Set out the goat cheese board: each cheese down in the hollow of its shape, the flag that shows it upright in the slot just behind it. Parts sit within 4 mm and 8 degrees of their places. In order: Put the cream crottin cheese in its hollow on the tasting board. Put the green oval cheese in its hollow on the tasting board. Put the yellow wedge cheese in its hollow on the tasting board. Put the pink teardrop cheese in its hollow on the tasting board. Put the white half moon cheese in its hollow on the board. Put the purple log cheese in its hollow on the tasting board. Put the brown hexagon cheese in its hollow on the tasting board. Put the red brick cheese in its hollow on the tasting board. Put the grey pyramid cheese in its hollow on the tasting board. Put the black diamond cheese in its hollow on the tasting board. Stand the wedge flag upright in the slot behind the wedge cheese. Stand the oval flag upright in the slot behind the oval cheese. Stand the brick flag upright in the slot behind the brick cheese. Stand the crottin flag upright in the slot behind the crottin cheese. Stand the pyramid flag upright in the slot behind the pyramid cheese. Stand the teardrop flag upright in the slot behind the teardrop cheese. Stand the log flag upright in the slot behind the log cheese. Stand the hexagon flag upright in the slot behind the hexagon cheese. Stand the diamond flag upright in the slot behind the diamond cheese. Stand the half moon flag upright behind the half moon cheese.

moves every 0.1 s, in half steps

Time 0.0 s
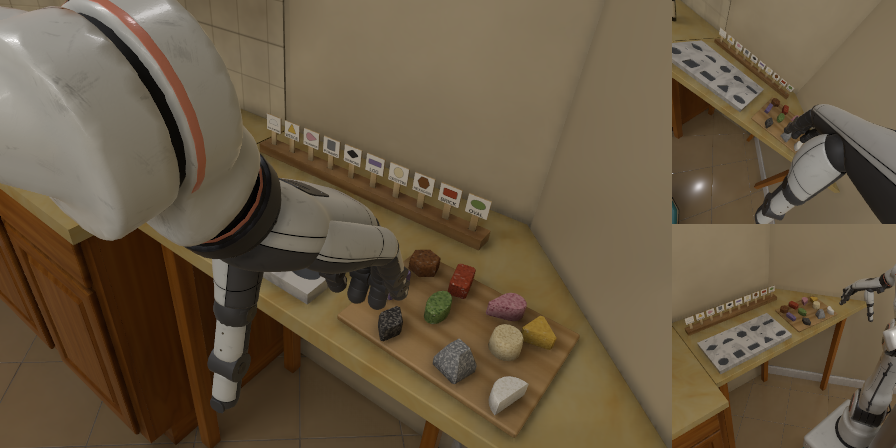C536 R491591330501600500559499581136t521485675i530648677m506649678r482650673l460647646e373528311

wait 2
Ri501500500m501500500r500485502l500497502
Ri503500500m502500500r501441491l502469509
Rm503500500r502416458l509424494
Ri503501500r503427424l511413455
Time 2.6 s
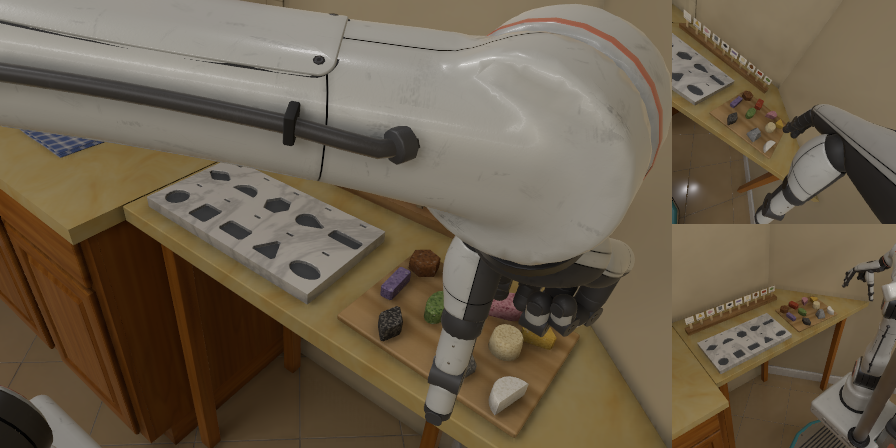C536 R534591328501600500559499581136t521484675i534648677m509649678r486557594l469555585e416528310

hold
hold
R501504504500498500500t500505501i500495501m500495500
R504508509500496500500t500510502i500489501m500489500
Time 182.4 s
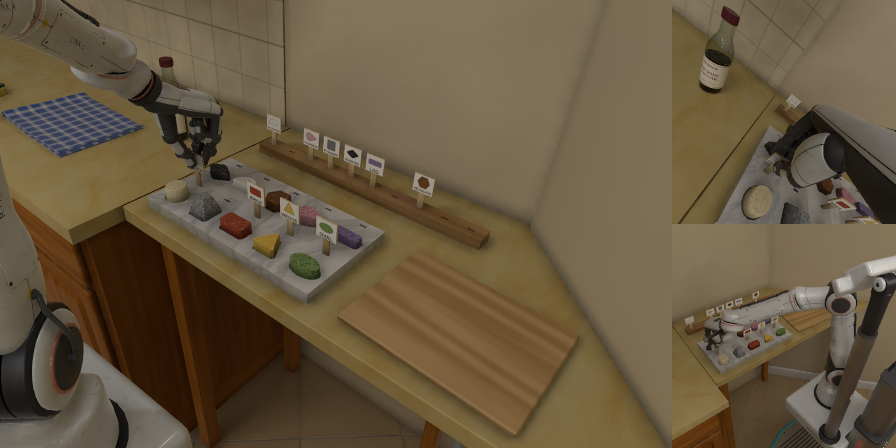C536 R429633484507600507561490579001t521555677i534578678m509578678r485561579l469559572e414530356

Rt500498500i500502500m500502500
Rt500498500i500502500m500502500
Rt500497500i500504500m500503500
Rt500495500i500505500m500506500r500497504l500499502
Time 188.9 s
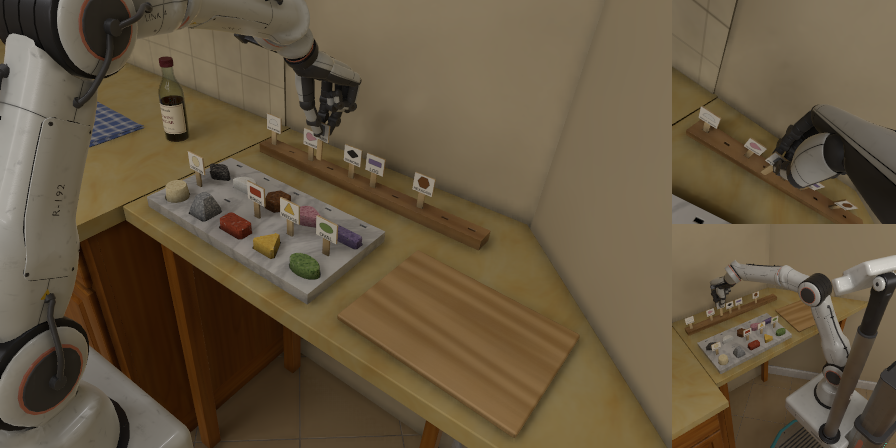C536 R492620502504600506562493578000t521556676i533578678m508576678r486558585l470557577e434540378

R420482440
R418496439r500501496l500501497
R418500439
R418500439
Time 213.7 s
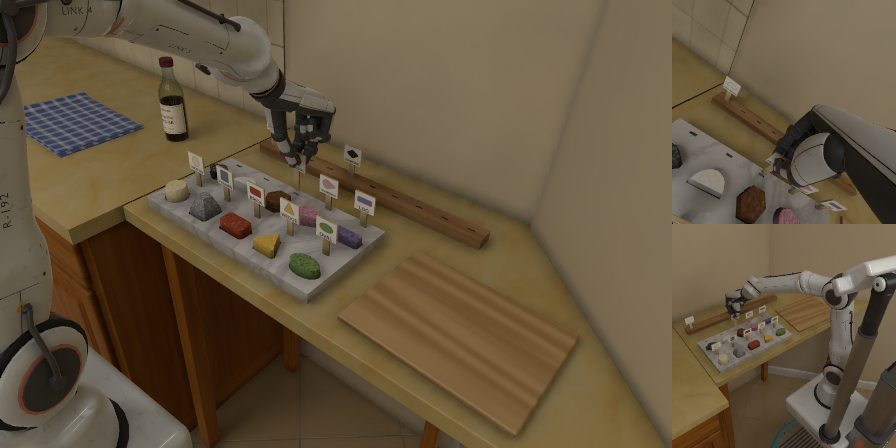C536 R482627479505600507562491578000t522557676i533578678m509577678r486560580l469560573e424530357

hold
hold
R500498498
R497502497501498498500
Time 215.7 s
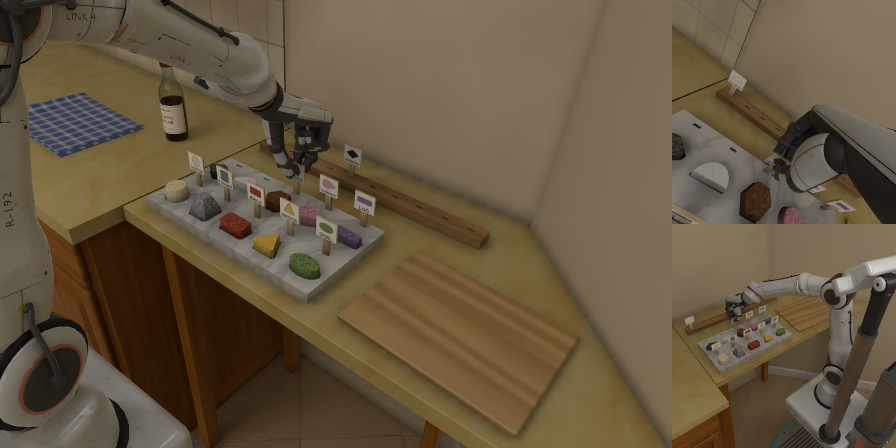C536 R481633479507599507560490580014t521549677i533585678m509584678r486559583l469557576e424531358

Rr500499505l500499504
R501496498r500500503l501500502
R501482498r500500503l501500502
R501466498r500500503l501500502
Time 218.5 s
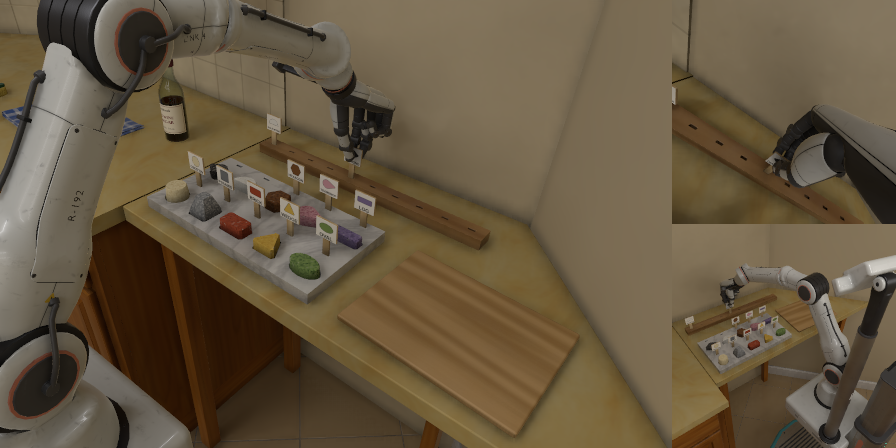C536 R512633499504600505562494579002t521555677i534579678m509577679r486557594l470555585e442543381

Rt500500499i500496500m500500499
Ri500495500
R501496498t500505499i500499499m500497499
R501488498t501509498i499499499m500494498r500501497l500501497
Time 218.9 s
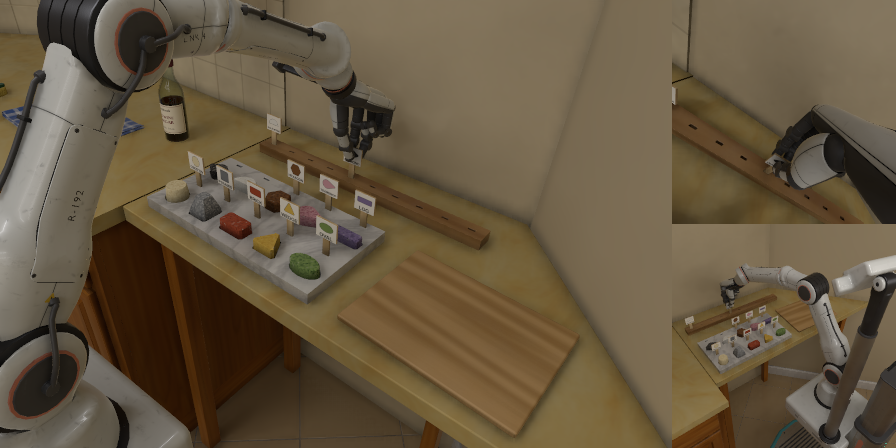C536 R512633499504600505562494579002t521554677i534576679m509577678r486557594l470555585e442543381

R498476499t501513497i499498498m499493498r500500496l501501496
R489464499i499496498m499495498r500500496
R475460500t501510497i499495498r500500496l501501496
R443470504r500500496
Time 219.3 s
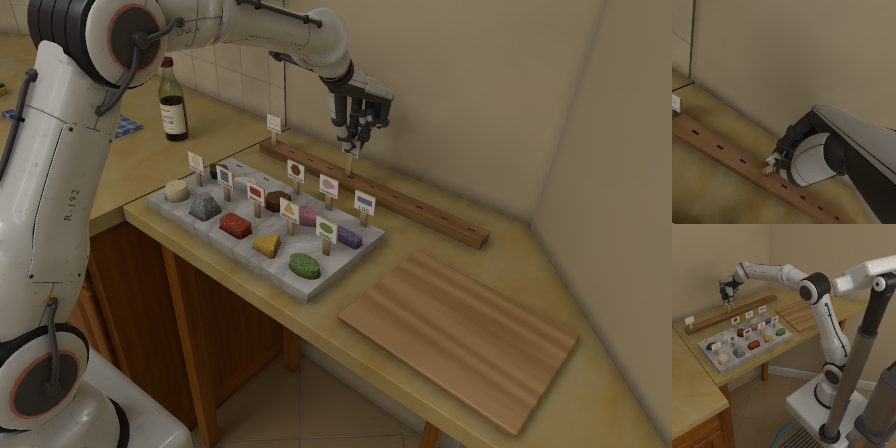C536 R509626499504600505562494578000t522556677i534578678m509576678r486557589l470556580e440542379

R411482508r500501496l501501497
R395494510502500500500r500501496l500501497
R391496510
R393498509r500501496l500501497
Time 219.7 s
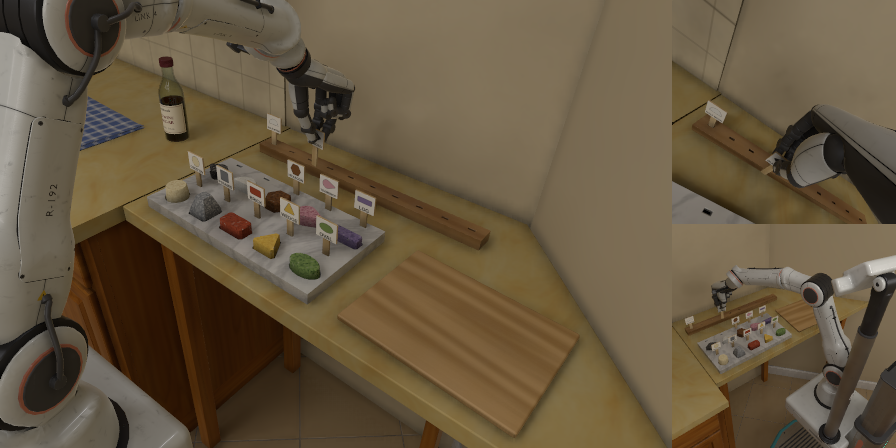C536 R488624502504600507562492578000t522556677i534578678m509576678r486558584l470558576e431538376

R393498509500500500500
R395500509r500501497l500501497
R395498509500498500500m500494497r499501497
R397500510500498500500
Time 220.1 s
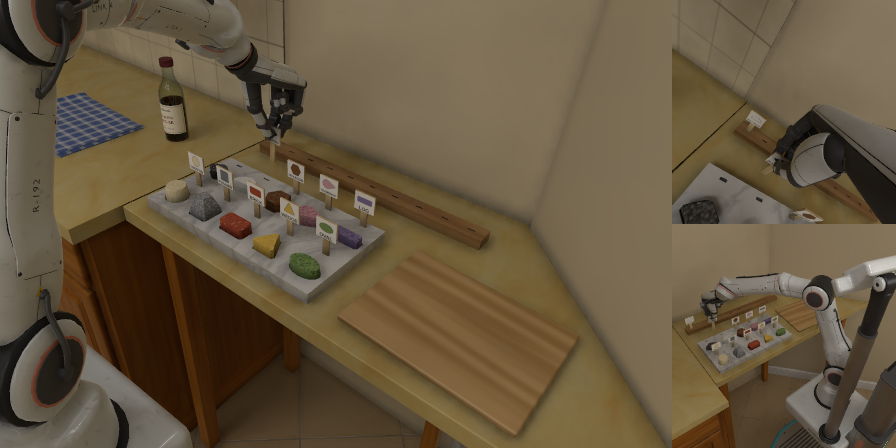C536 R464624504505600507562491578000t522556677i534578678m509576678r486559581l469559573e423536373

R403502508r499502499
R427510504
R453514502
R481510499
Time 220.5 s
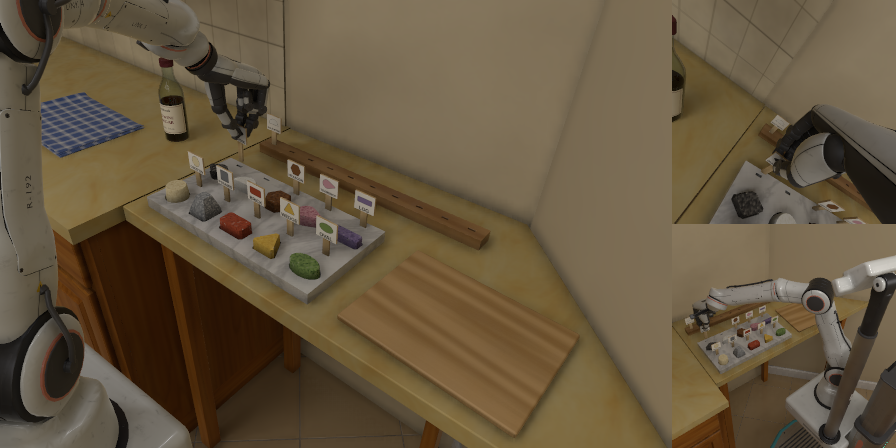C536 R448627506506600507561491578000t522556677i534578678m509576678r485560580l469559573e419536374

R496502499
R501498498
hold
R501498498502500500500
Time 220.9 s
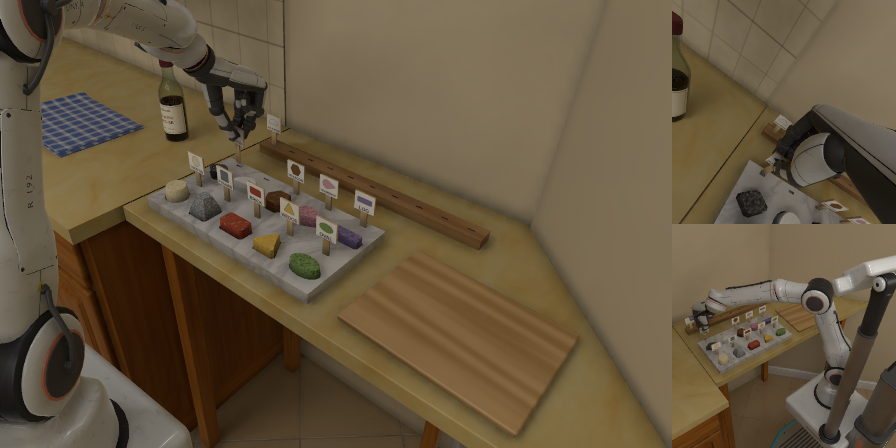C536 R447627506505600507561492579000t522556677i534578678m509576678r485560580l469559573e419536374

hold
R499498496500496498500
R499502496497490497500
R499506496497490497500
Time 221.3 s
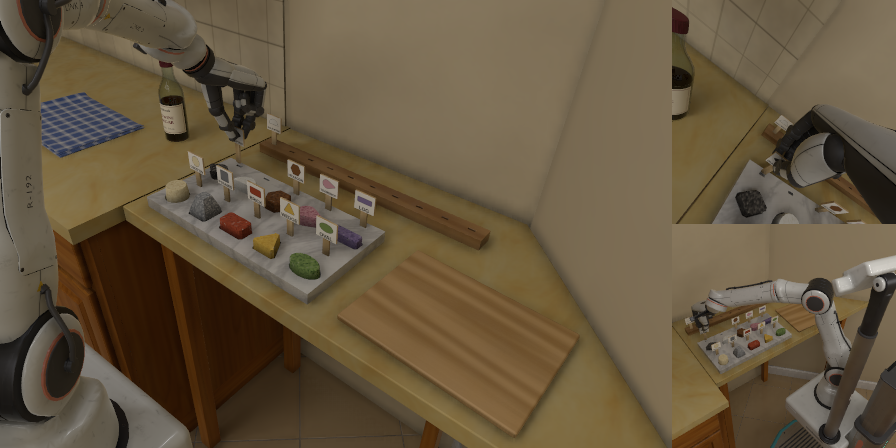C536 R447628506506600507558491581000t522556677i534578678m509576678r485560580l469559573e419536374

R501508496500494498500
R501508496
R501508496
R501508498
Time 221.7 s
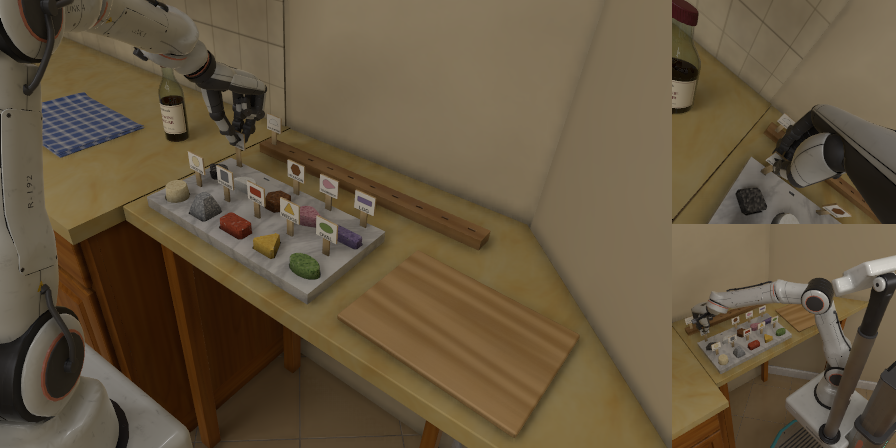C536 R447630506507600506556491582000t522556677i534578678m509576678r485560580l469559573e419536375

R501510498
R501508498t500508498i499496499m499495498r500501499
R500506498t500503499i500498499m500498499
R499502496t500499500i500501500m500501500r500499500
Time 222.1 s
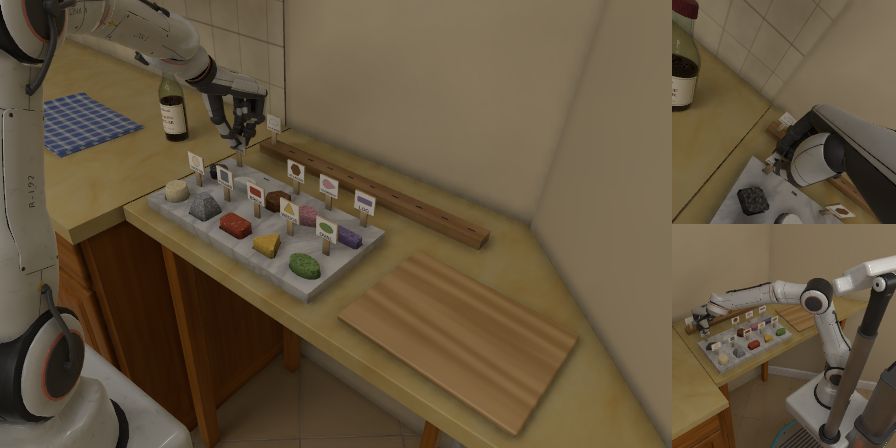C536 R447632506507600506556491582000t521555677i534578678m509576678r486561580l469559573e419536375

R501500496t500499500r500499500
Rt500498500i500502500m500502500
Rt500498500i500503500m500502500
Rt500495500i500505500m500506500r500500501l500499501
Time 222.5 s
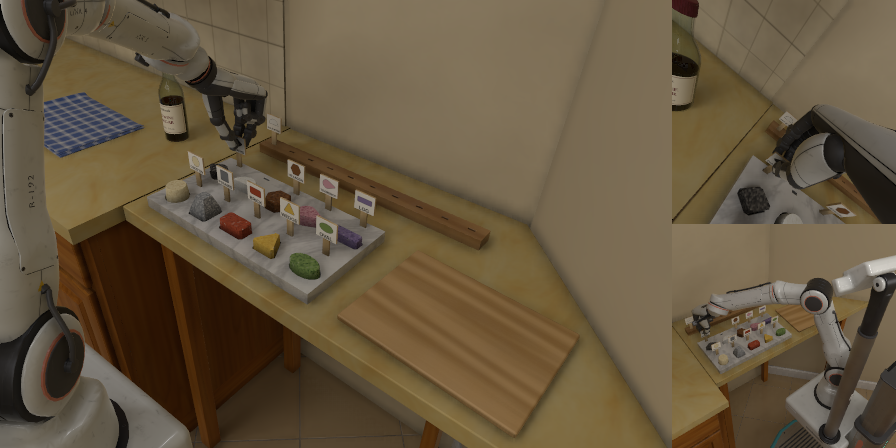C536 R447632506507600506556491582005t521553677i534580678m509578678r486560580l469559573e419536375

Rt500495500i500505500m500507500r500498506l501497504
Rr500499505l501497508
Rr500498510l501499506
R501498496l501499504
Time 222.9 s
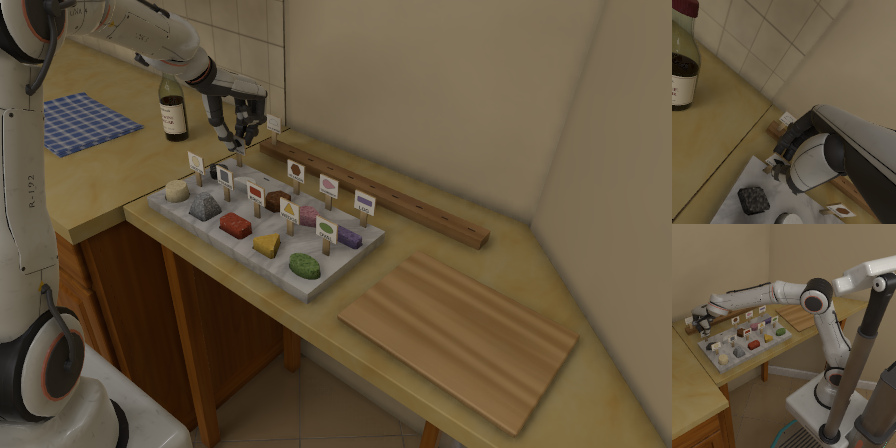C536 R447632506507600506556491582015t521548677i534585678m509585678r486558586l469556579e419536375

Rr500499507l501500502
Rr500500503l500500502
Rr500500502l500500502
Rr500500501l500500503
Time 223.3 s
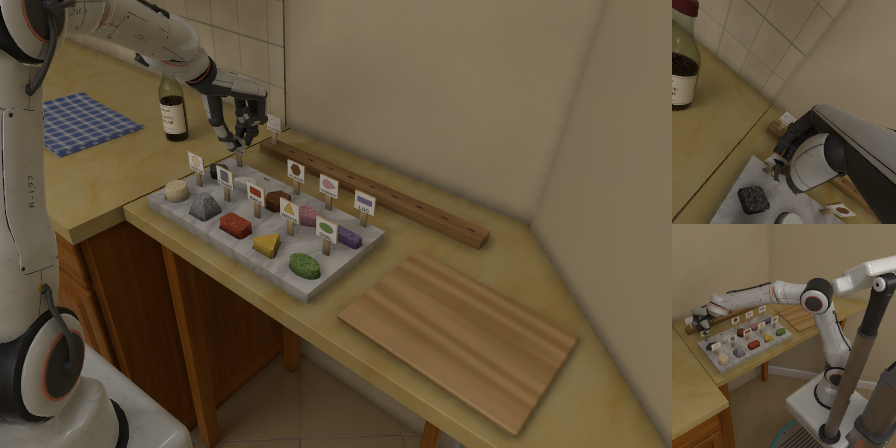C536 R447633506507600506556491582015t521548677i534585678m509585678r486557593l469556582e419536375

hold
Rl501500502
hold
hold
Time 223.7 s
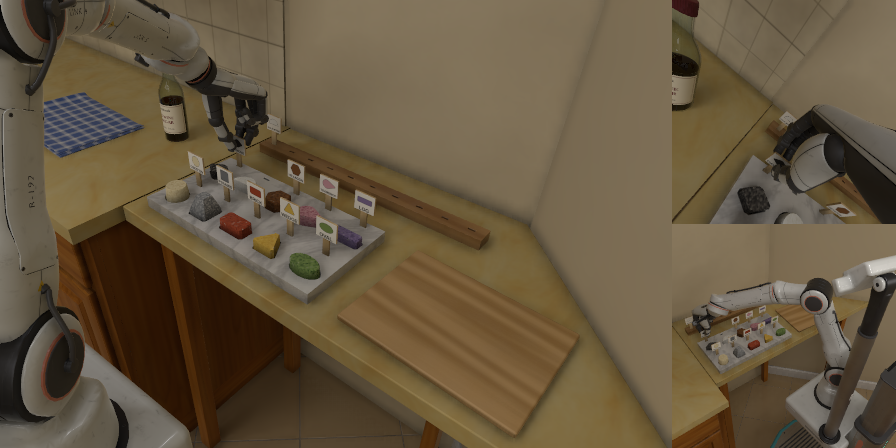C536 R447633506507600506556491582015t521548677i534585678m509585678r486557594l470556584e419536375

hold
R501478496
R501454498
R502424500
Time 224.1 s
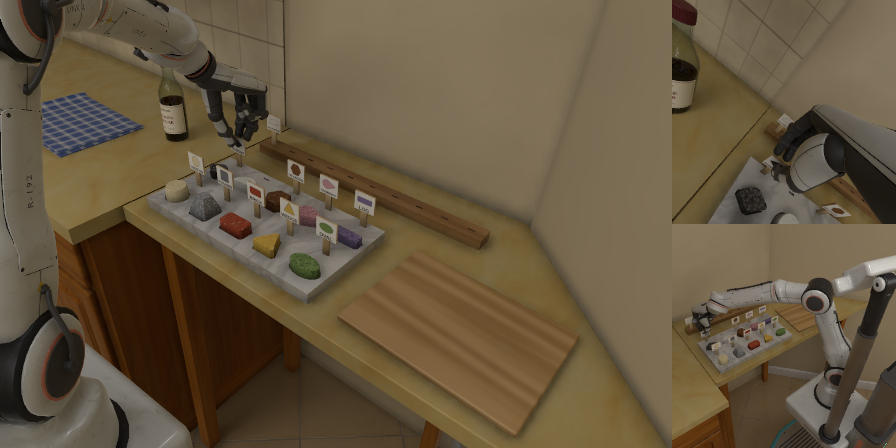C536 R447628506507600507556490582015t521548677i534585678m509585678r486557594l470556585e419535374

R505412505
R524428535499502502500
R543462570499504502500
R554492587499506502500
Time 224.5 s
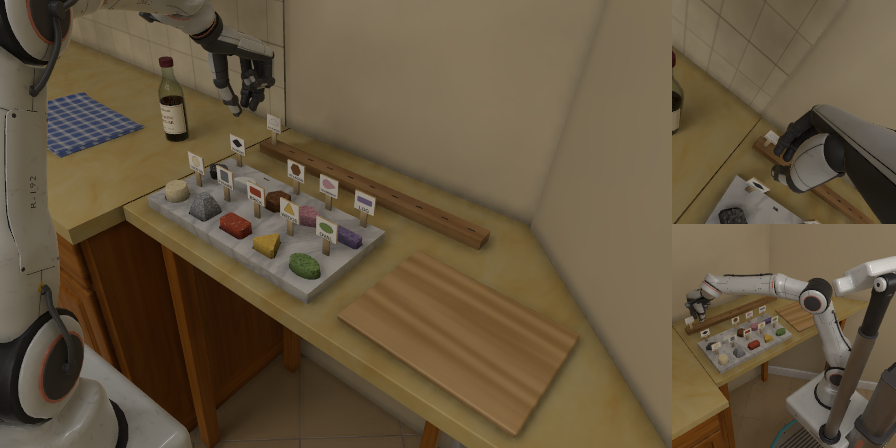C536 R452614514506600506557492581015t521548677i534585678m509585678r486557594l470556585e421538379

R556504591501506504500
R551520584501504504500
R545536571502504501500
R530546544502504501500
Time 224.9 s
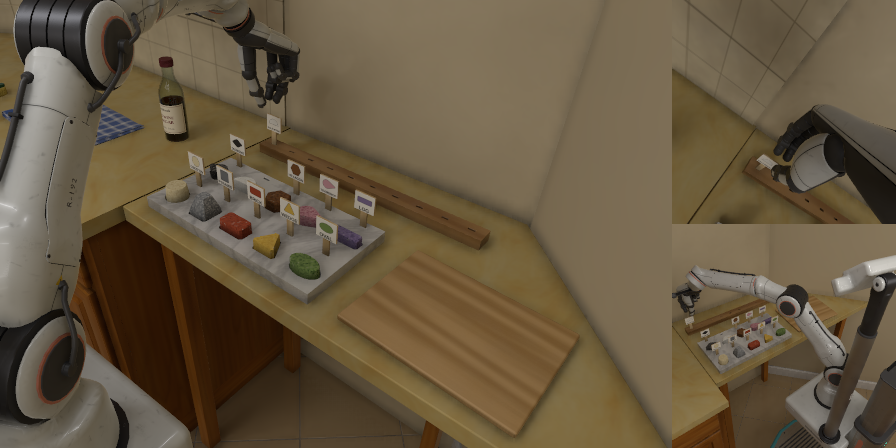C536 R462618532503600504560495580015t521548677i534585678m509585678r486557594l470556585e426552398

R515542519
R505524505504502499500
hold
R501498498
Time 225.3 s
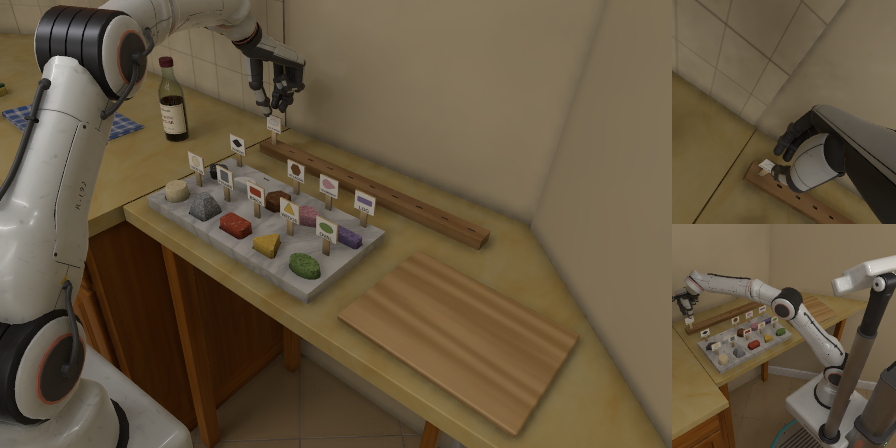C536 R464624535503600505562494579015t521548677i534585678m509585678r486557594l470556585e427555401

hold
hold
hold
R501512498
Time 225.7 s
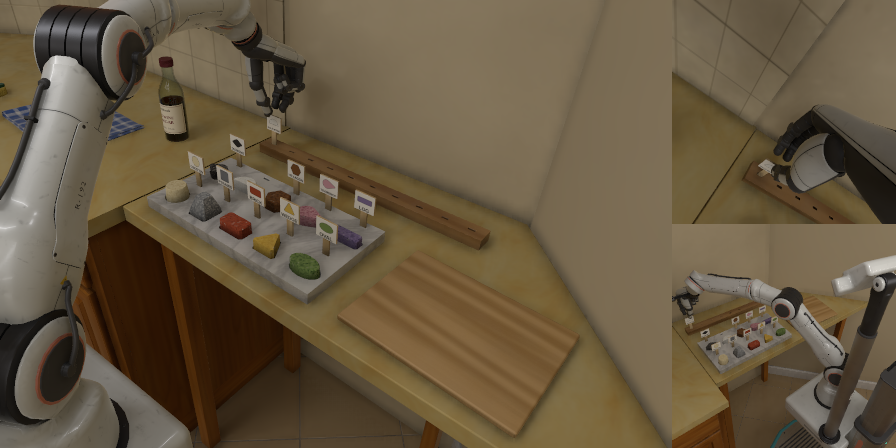C536 R464624535503600505562494579015t521548677i534585678m509585678r486557594l470556585e427555401

R501528498
R501534498
R502528500t500504500i500497500m500496500
R501520498t500506500i500495500m500494500
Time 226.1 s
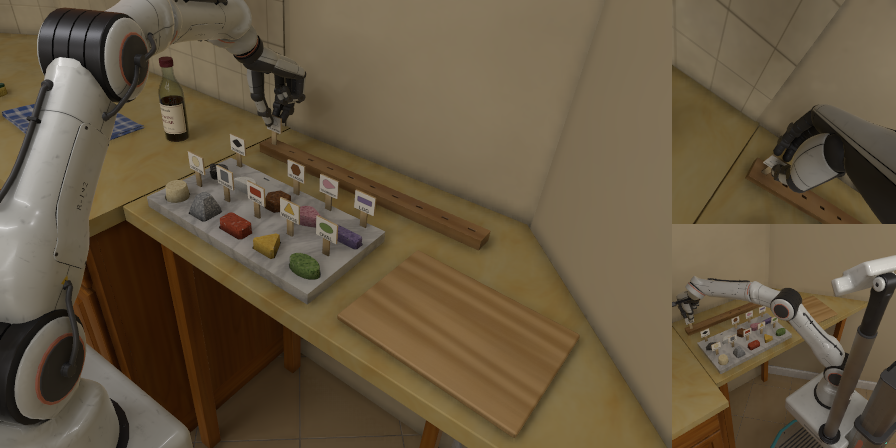C536 R465631536503600505562494579012t521550677i534583678m509583678r486557594l470556585e428556402

R501512498
R500502498t500505500i500495500m500494500
Rt500505500i500495500m500494500
Rt500505500i500495500m500494500
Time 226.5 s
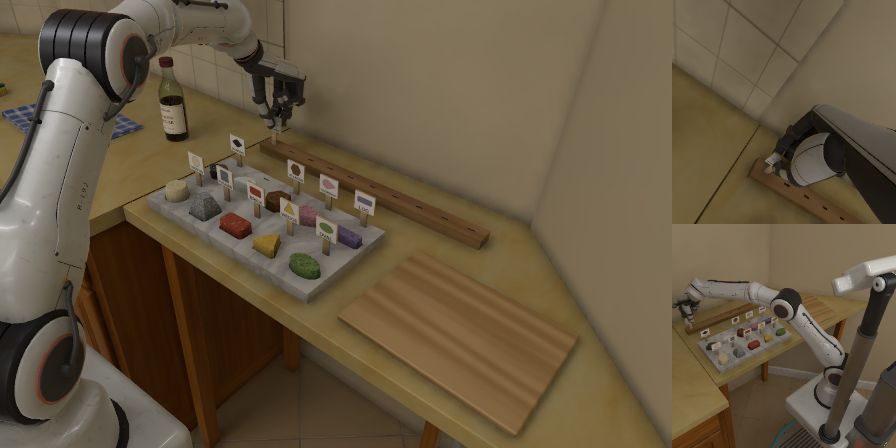C536 R464633536503600505562494578001t521555677i534578678m509577679r486557594l470556585e428557403

R501498496t500502499i500499500m500498499
Rt500506498i499498499m499497498r500500499l500500499
Rt501510496i499497498m499496497r500500496l500500496
R501496498t501512496i498496498m499495497l501501496
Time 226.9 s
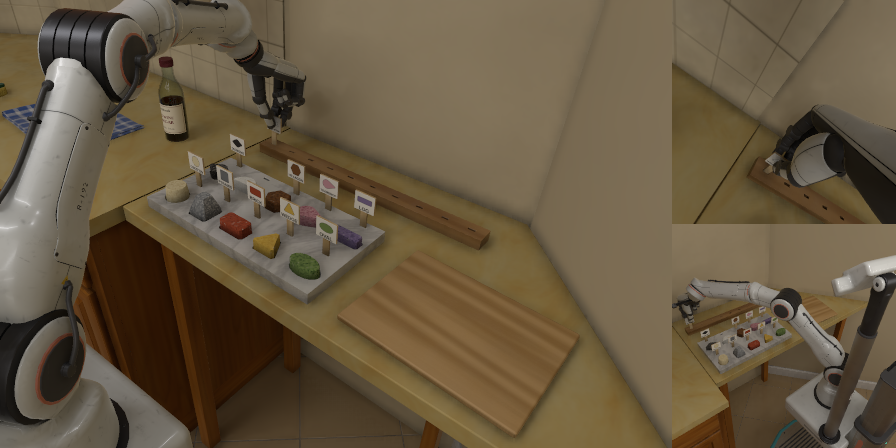C536 R465633536503600505562494578000t521556677i534577678m509576678r486557591l469556582e428557402

R500486498r500500496l501501496
R501474496r500500496l501501496
R500462485t501510497r500500496
R500460469r500501496l500501497
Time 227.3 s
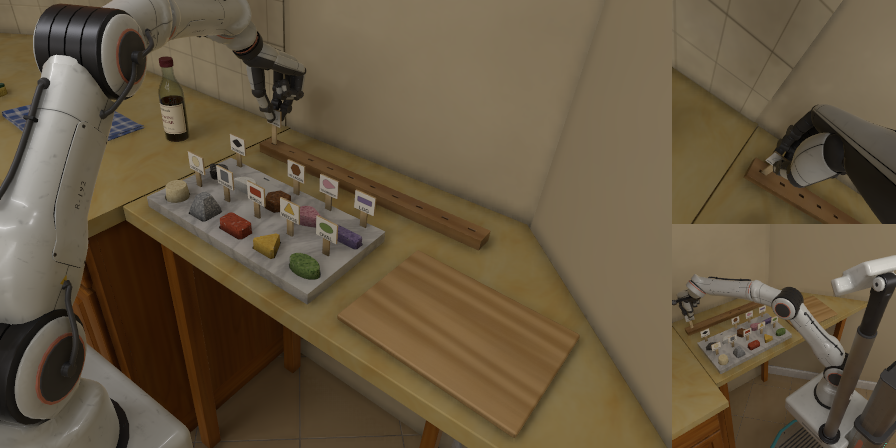C536 R464627534503600505562494578000t521556677i533578678m509576678r486557586l470557578e427555401

R501470438502500500500r500501496l500501497
R501482407
R501490390r500501496l500501497
R500496388500500498500
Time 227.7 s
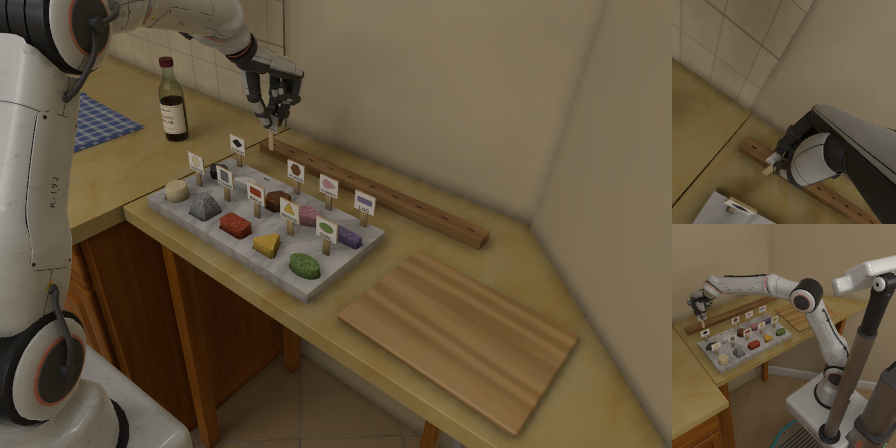C536 R465624514504600507562492578000t521556677i533578678m509576678r486558582l469559574e425542384

R500502388500500498500
R502504394r499502498l500501498
R501510415498500500500
R501516446
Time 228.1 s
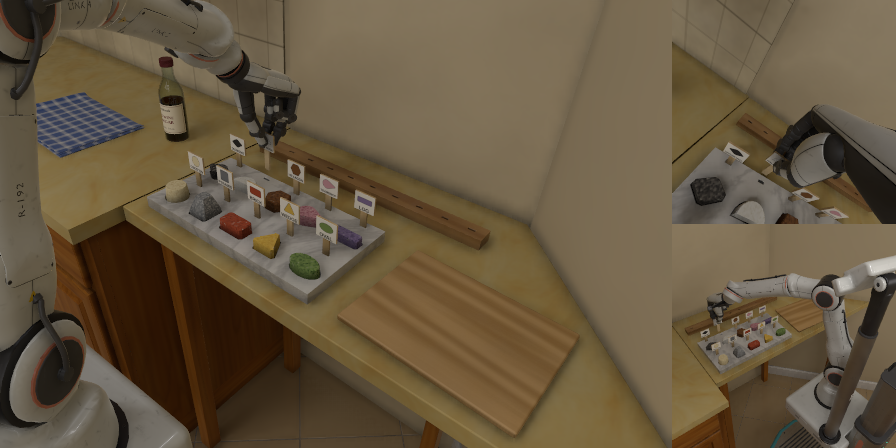C536 R464626494505600508561490578000t521556677i533578678m509576678r486560580l469560572e422533366

R501514471
hold
hold
hold
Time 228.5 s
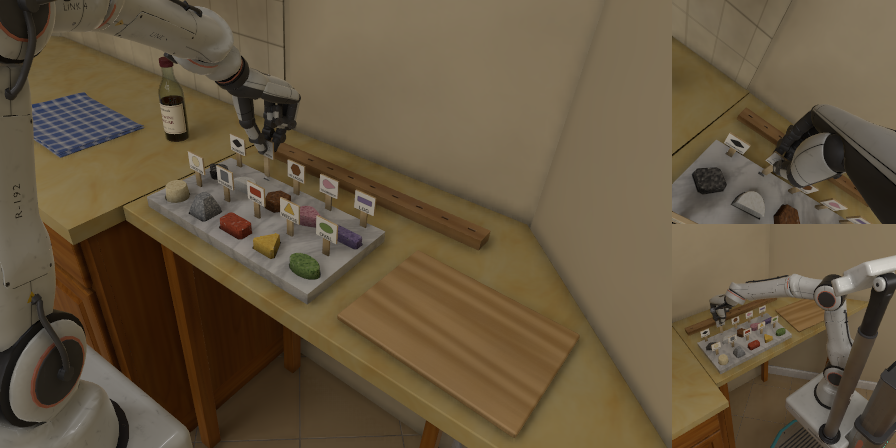C536 R465627492505600507561491578000t521556677i533578678m509576678r486560580l469560572e422532364

hold
R500502498502494500500
R499504496502490500500t500510497r500502499
R499508496502492501500
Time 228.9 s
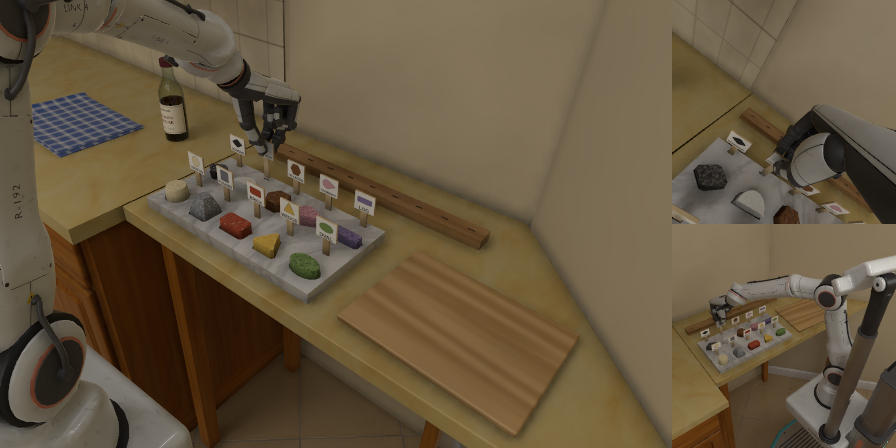C536 R464628492505600508558491581000t521556677i533578678m509576678r486561579l469560572e422532364

R499508496
R500508498
R501508498
R501510498
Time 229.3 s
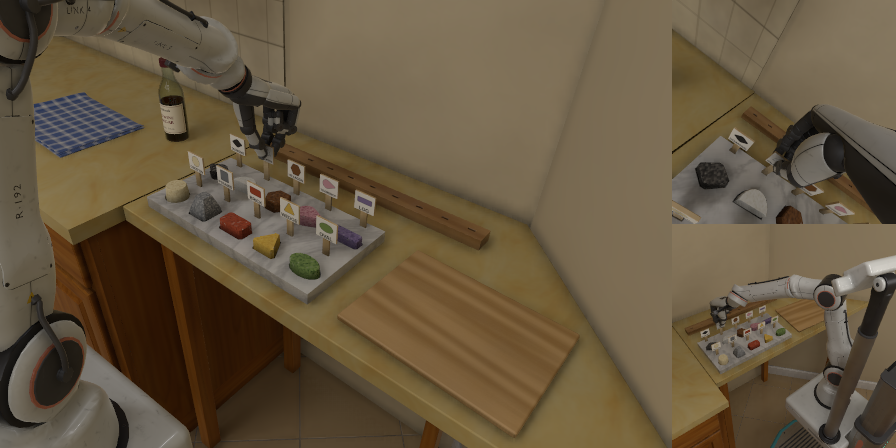C536 R464631492504600509557490581000t521556677i533578678m509576678r486562579l469560572e422532364

R501510498
R499508496t500506498i500497499m500497499
R499506496t500501500i500499500m500499500
Rt500499500i500501500m500501500
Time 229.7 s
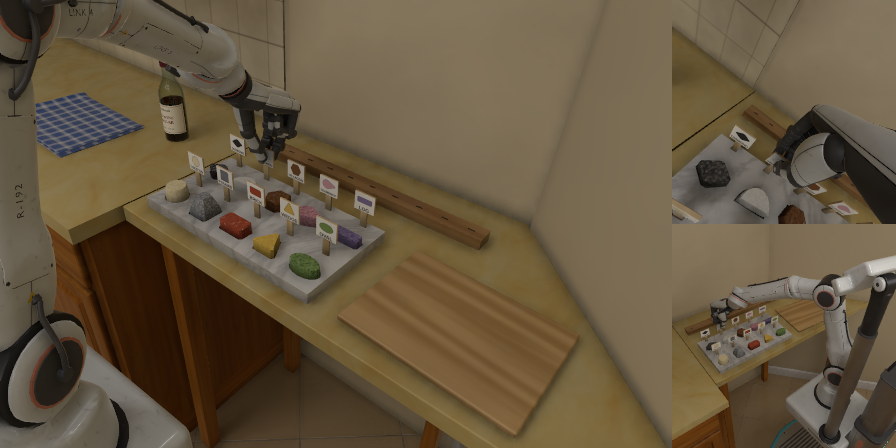C536 R464633492504600509557490581001t521555677i533578678m509577679r486562579l469560572e423532365

Rt500499500i500502500m500502500
Rt500498500i500503500m500502500
Rt500498500i500503500m500503500
Rt500494500i500506500m500507500r500498503l501498503
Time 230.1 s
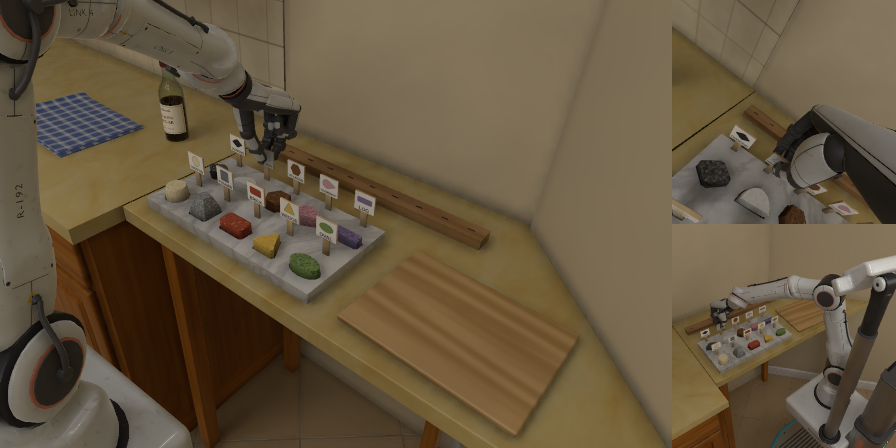C536 R464633492504600509557490581006t521553677i533581678m509580678r486561579l469560572e423532365

Ri500504500r500498505l500499505
Rr500497510l501497508
Rr500498508l500499505
Rr500500505
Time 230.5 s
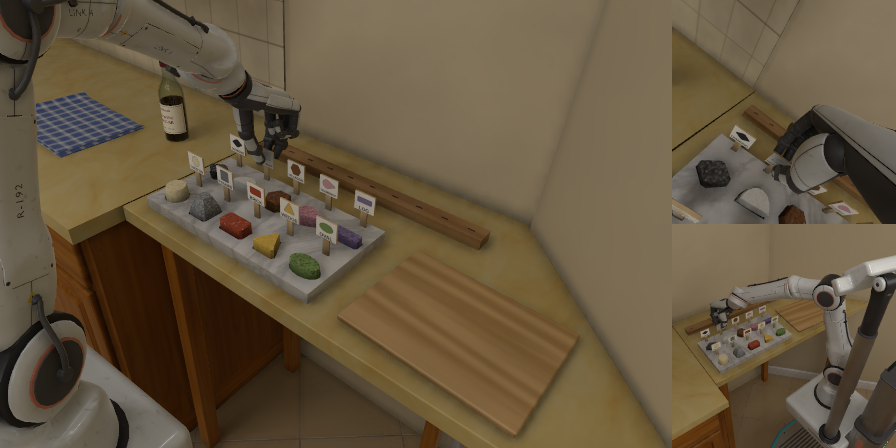C536 R464633492504600509557490581015t521548677i533585678m509585678r486558589l469557579e423532365

Rr500500503l500500502
Rr500500503l501500502
Rl501500502
Rr500499502l501500502
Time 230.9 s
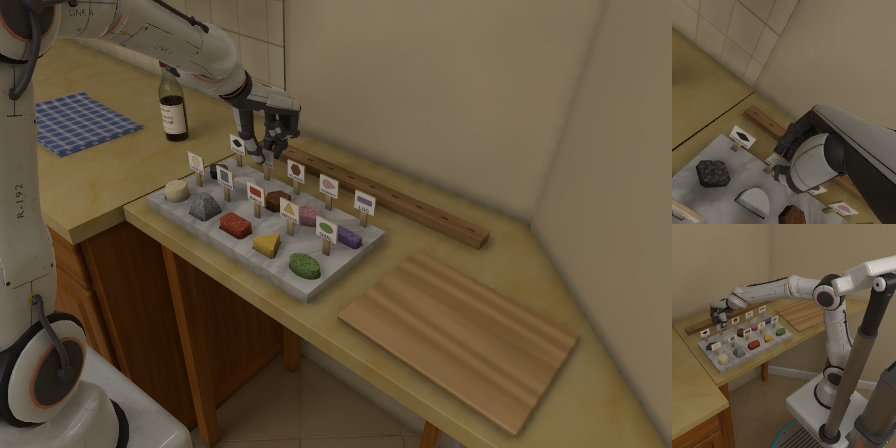C536 R464633492504600509557490581016t521548677i533585678m509585678r486558592l469557581e423532365

Rr500499502l500500502
R501492498l500499502
R501474498
R500448498t500496500i500504500m500503500l501499501
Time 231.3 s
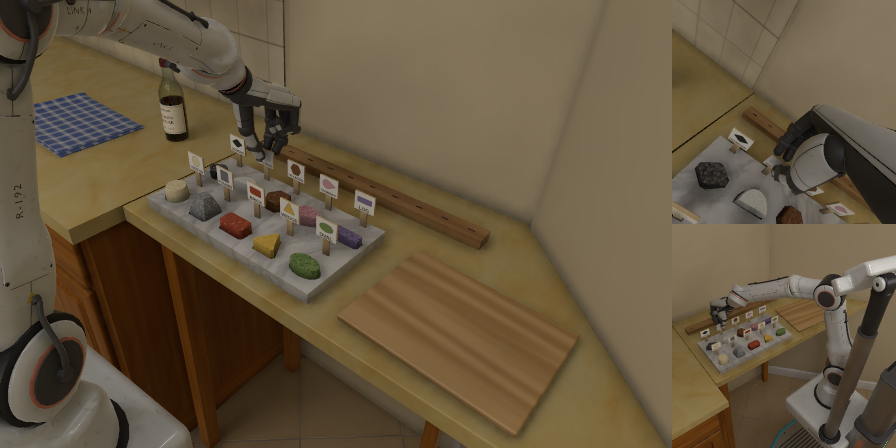C536 R464629492504600509557490581016t521548677i533585678m509585678r486557594l469556584e422532364

R499422496t500491500i500509500m500509500l501499501
R499406496t500486500i500514500m500514500
R501400498t500486500i500514500m500514500
R501408498
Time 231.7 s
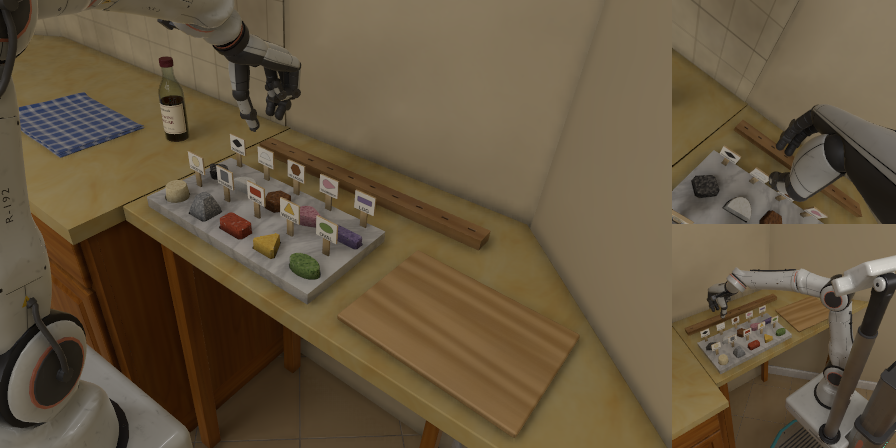C536 R464609492504599509557490581045t521533677i533600678m509600678r486557594l470555584e421530359

R500432498
R500454498
R501480498
R501494498
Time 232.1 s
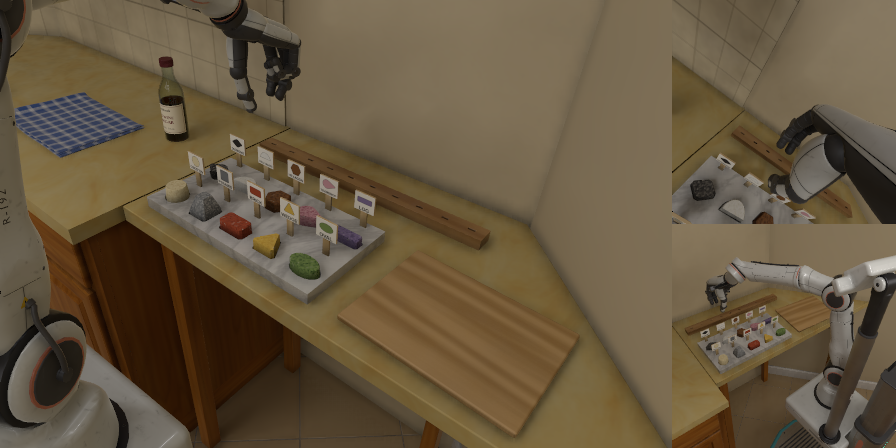C536 R464601492504600509557490582050t521531677i533602678m509602678r486557594l470555584e421530357

hold
hold
hold
hold
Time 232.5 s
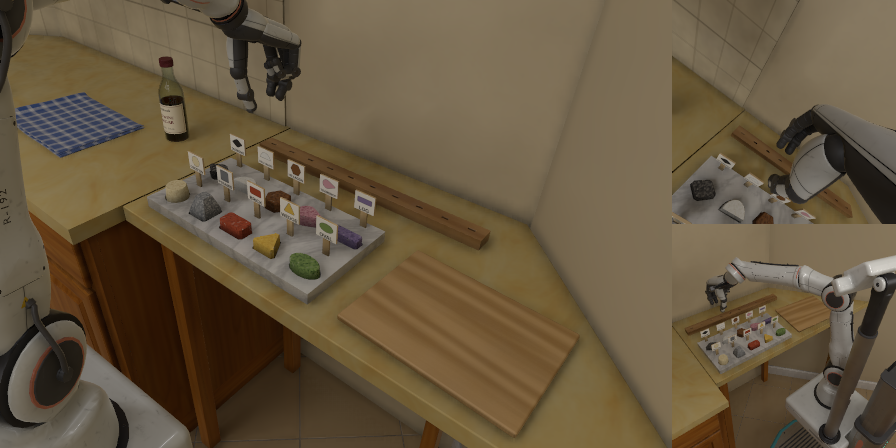C536 R464601492504600509557490582050t521531677i533602678m509602678r486557594l470555584e421530357

hold
hold
hold
hold
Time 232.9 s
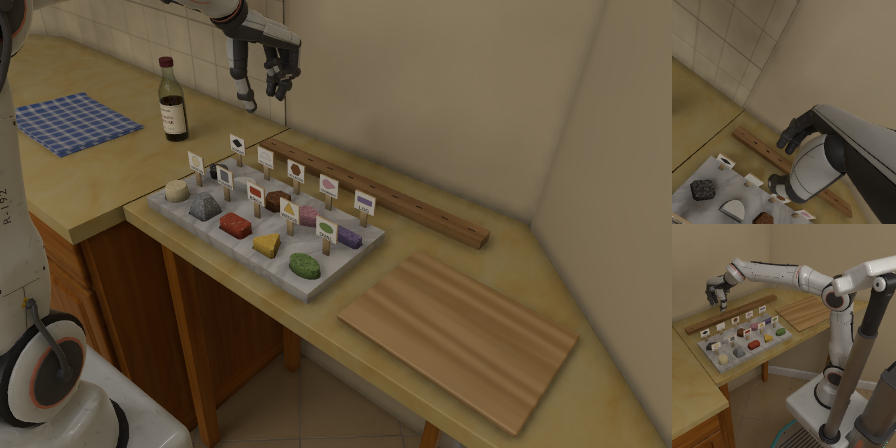C536 R464601492504600509557490581050t521531677i533602678m509602678r486557594l470555584e421530357

done
